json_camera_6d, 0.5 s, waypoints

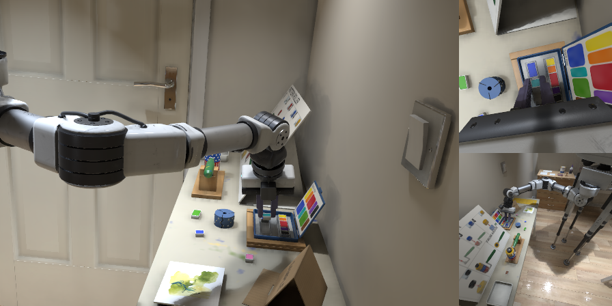R 86 133 973, 4 79 61, 100 -1 -5, 18. Base. Camera 464, 9 -95 -31
{"arm": {"position": [0.086, 0.133, 0.973], "rotation": [0.036, -0.616, 0.787, 0.999, -0.006, -0.050], "gripper": 0.018}, "base": [0.000, 0.000, 0.000]}

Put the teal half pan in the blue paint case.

{"arm": {"position": [0.083, 0.144, 0.978], "rotation": [0.028, -0.617, 0.787, 0.999, -0.008, -0.042], "gripper": 0.000}, "base": [0.000, 0.000, 0.000]}
